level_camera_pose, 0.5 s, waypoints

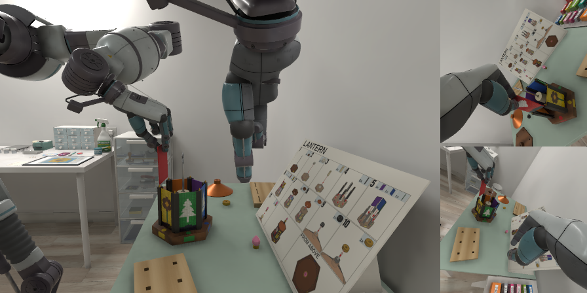R 38 87 329, 0 100 0, 19 0 98, 3, tips 22 41 153, 24 75 155, 9 54 93. L -161 122 648, 18 88 44, -98 17 6, 0, tips 21 -49 153, 25 -66 155, 9 -56 78. Base. Camera 371, 0 18 98, 100 -2 0
R510522332500600500519500598003t500500500i500500500m500500500 L460530412518588544402517506000t500500500i500500500m500500500 B500500500

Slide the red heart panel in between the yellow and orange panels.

R510522332501600500519500598004t500499500i500501500 L460533411519587545402519505000t503487496i502514495
